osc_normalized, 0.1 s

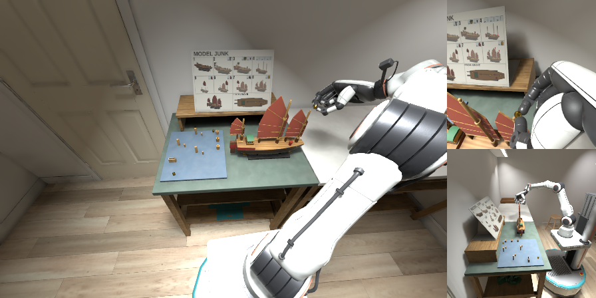R 547 -319 264, 6 68 -73, 99 -15 -6, 0, tips 24 52 154, 26 78 157, 10 62 94, -14 59 84, -30 56 76. Base. Head -8 47. Camera 20 143 648, 67 -9 -73, -14 -99 0

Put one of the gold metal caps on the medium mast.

[0.012, 0.022, -0.018, 0.010, -0.001, 0.000, 1.00, 0.000, 0.000, 0.000, 0.000, 0.000, 0.000, 0.000, 0.000, 0.000, 0.000, 0.000, 0.000, 0.000, 0.000, 0.000, 0.000, 0.000, 0.000, 0.000, 0.000]
